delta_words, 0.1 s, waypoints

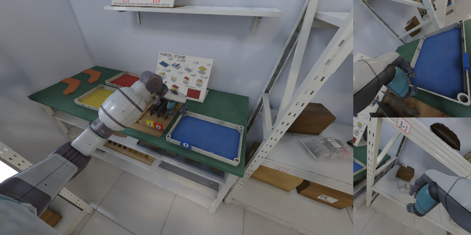R 650 227 142, 0 100 2, 39 -1 92, 28, tips 21 34 153, 30 82 155, 6 82 155. L 7 500 595, 1 99 14, -95 5 -30, 29, tips 21 -33 153, 34 -82 155, 9 -82 154. Base. Head 23 42. Camera 595, 0 67 74, 100 0 0

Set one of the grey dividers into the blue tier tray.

R right 1 tipnear 1 close 1t500500500i500500500m500499499 L left 5 up 1 away 22 tipaway 1 cw 6 open 1t500501500i500500500m500500500 B500500500 E501500
